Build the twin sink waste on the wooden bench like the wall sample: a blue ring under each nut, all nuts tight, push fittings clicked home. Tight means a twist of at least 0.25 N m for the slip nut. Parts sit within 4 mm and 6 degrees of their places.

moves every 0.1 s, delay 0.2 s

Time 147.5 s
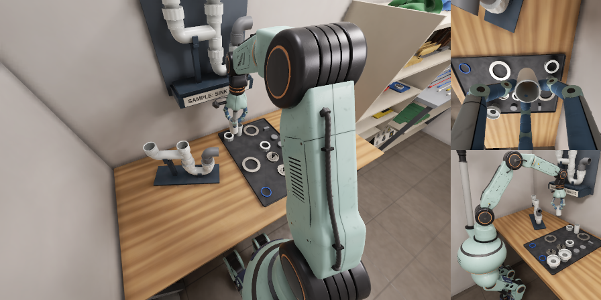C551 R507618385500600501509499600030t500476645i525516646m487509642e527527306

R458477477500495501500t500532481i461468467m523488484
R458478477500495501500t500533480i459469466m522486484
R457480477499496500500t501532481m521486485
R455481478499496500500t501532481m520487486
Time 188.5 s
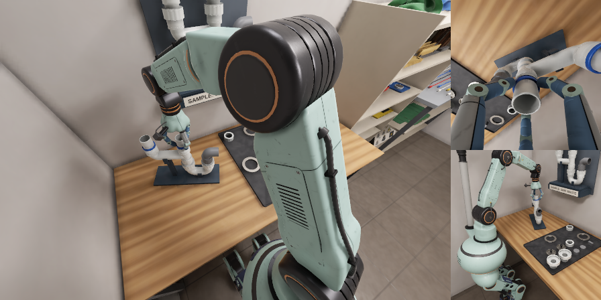C551 R457616352500600500438500578044t500471647i526515647m474516646e513524293

R500502500
hold
Rm504497499
Rt500503499i496498499m503498499
Rt500501500i499499500m501499500
Rt500499500i501501500m499501500
Rt500497500i503502500m497502500
Rt500495500i504503500m496503500
Rt500486500i511506500m489507500
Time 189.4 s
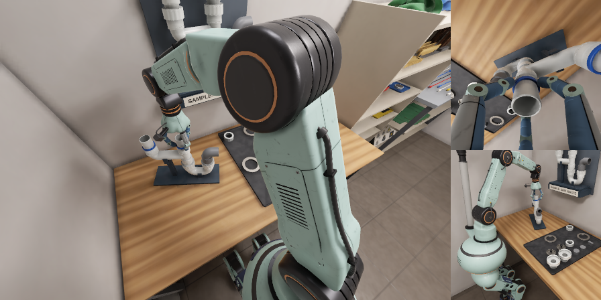C551 R457617352500600500438500578048t500469647i528516647m472517646e513524293

Rt500489500i509505500m492504500
hold
Ri502501500
hold
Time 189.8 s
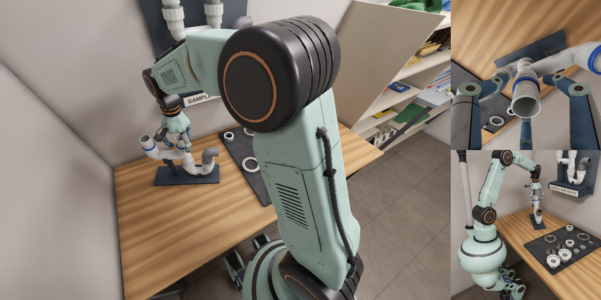C551 R457617352500600500438500578069t500457647i537521647m463521646e512524293

R500498500
R500492500
R500484500
R500471500
R502462501
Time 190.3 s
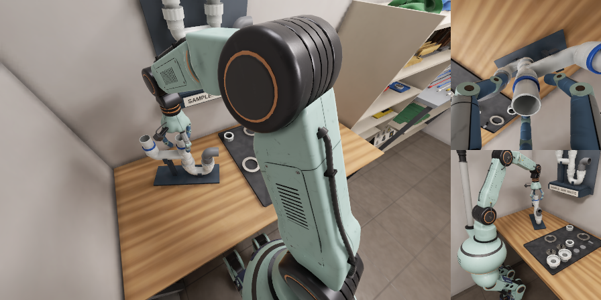C551 R457614352500600500438500578070t500457647i537521647m463521646e513523292

R511466505500499500500
R521477510500497499500
R533493516500493500500
R542508520499489500500
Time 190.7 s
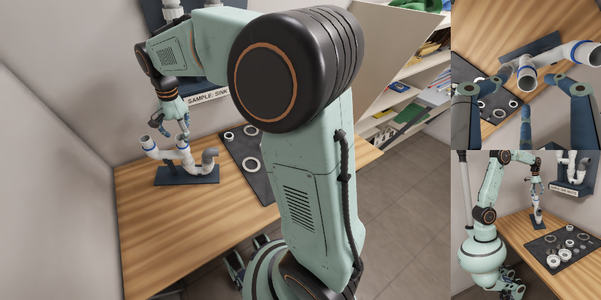C551 R461600354499600500437499577070t500457647i537521647m463521646e517520290

R546518521499487500500
R545524520500485500500
R544527519501484500500
R542529519501484499500
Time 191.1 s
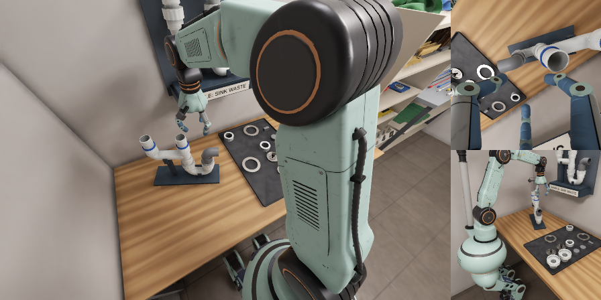C551 R479605362499600499424500565070t500457647i537521647m463521646e523519292

R542531519500484499500
R541531519500484500500
R541531518500483500500
R540531518501484499500
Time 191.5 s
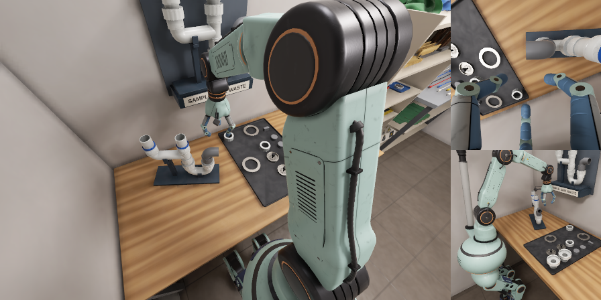C551 R497617370499600499411500545070t500457647i537521647m463521646e527521297

R540532518501484499500
R540533518500484500500
R540533518500484500500
R539532518501484500500
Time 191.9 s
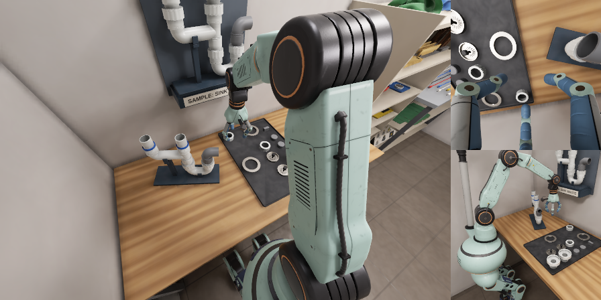C551 R515631378500600500402500522070t500457647i537521647m463521646e531526306

R540532518501484500500
R541532518501484500500
R541531518501484500500
R540530518500485499500
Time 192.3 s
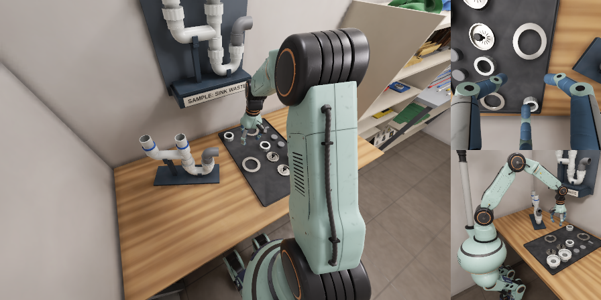C551 R533646386499600500400499498070t500457647i537521647m463521646e536534317

R540529518500488499500
R538526517501492500500
R529518512501496500500
R519510508
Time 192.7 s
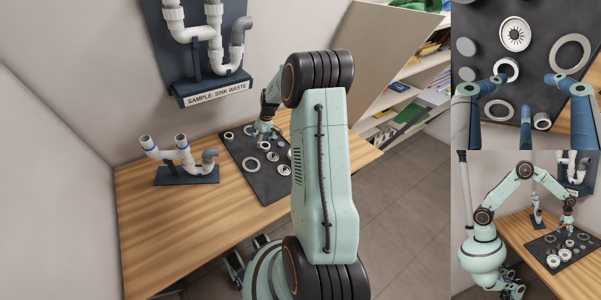C551 R550659393500600499402499478070t500457647i537521647m463521646e544544327

R508504504
hold
hold
hold
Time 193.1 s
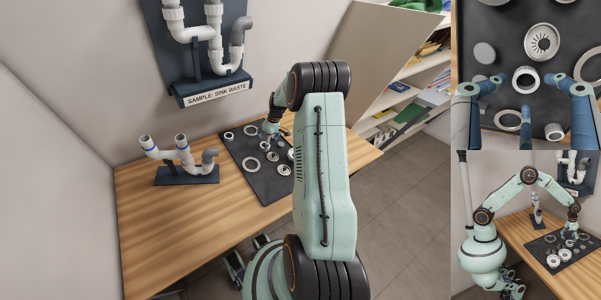C551 R558663396500600500403500476070t500457647i537521647m463521646e547547329

hold
R500505500
R499510500
R499516501500499500500
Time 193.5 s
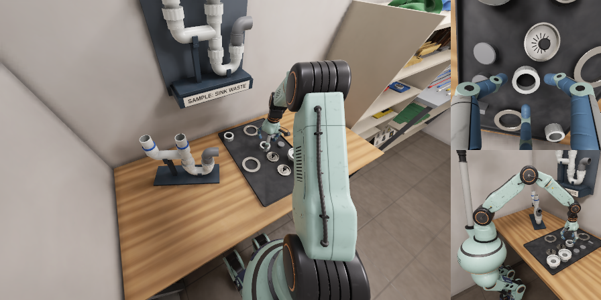C551 R557663396500600500403500476070t500457647i537521647m463521646e547548329

R500519501
R500517500
R500511500
R500506500
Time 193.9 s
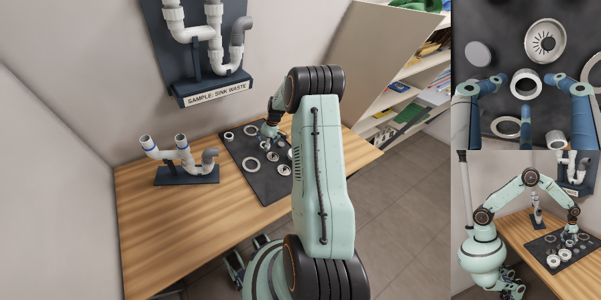C551 R557670396500600500403500475070t500457647i537521647m463521646e547552332

hold
hold
hold
Rt500505500i496497500m504498500
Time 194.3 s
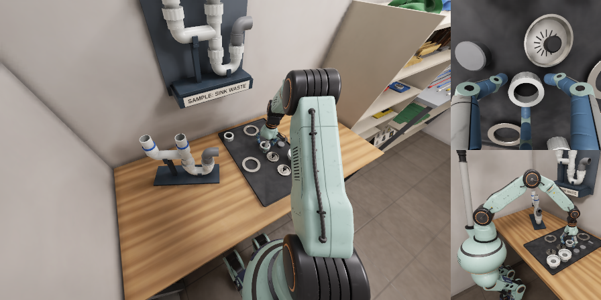C551 R557672397500600500403500475070t500457647i537521647m463521646e547553333

hold
Rt500506500i496497500m504498500
Rt500506500i495498500m504498500
Rt500506500i495498500m504498500
Rt500506500i495498500m504498500
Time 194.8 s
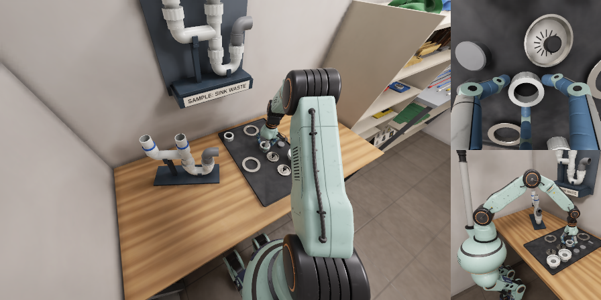C551 R557672397500600500403500475059t500463647i533518647m467519646e547553333

Rt500507498i492495498m507496498
Rt500520492i475485489m525485490
Rt500532484i461477476m539477477
Rt500535482i458475471m543475472
R500496500
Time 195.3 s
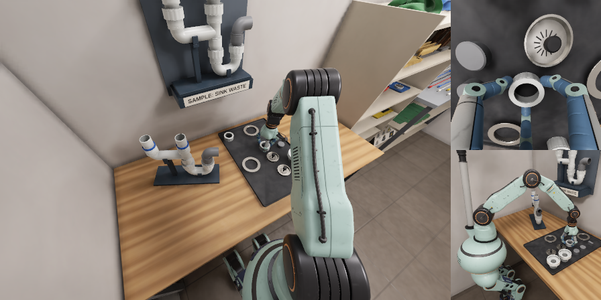C551 R557672397500600500403500475052t500468646i530518646m469518646e547553333

R500490500
R494482497t500533483
R484475493500499500500
R473470489500495500500
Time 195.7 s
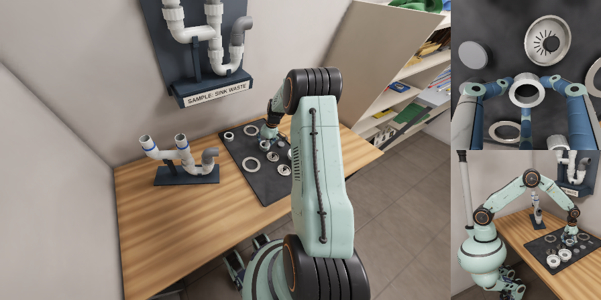C551 R557669396500600500403500475051t500469646i529517646m470518646e546550331

R465467486500491500500
R461466485500487500500
R461466485499483500500
R462467485499482500500
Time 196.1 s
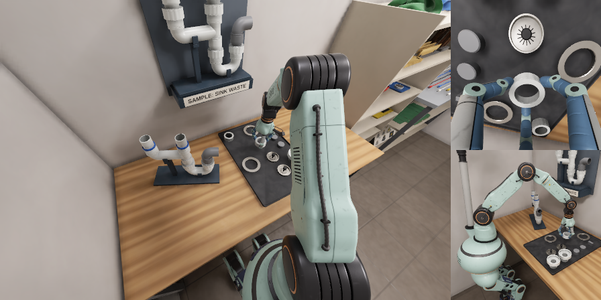C551 R544656391500600501406500466051t500469646i529517646m470518646e539539322

R462468485500481500500
R462469485500481500500
R463469485499481501500
R463469485499480501500
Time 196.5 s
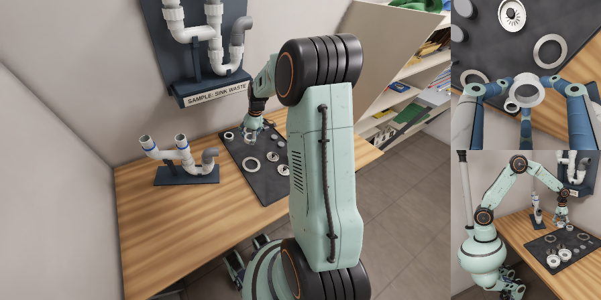C551 R528642385501600501419501441051t500469646i529518646m470518646e533530312

R462469485499480500500
R462470485499481500500
R462470485500481501500
R462469485500481501500
